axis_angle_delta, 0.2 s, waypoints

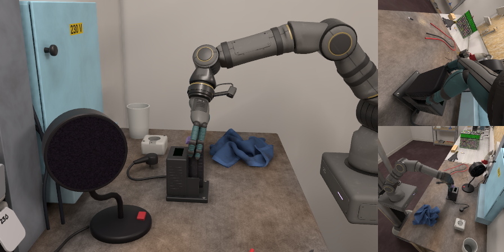R 552 181 124, 15 -2 -99, 1 100 -2, 67, tips 11 -1 105, 19 79 107, 3 78 106. Camera 506 999 447, 7 -95 -31, -100 -8 1

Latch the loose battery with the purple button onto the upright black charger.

position: 0.0 0.0 -2.0; rotation: -0.07 -0.74 0.67 0.1; gripper: 5.2; thumb: 0.2 5.0 -0.9; index: -0.2 -2.9 0.0; middle: 0.0 -2.2 -0.4
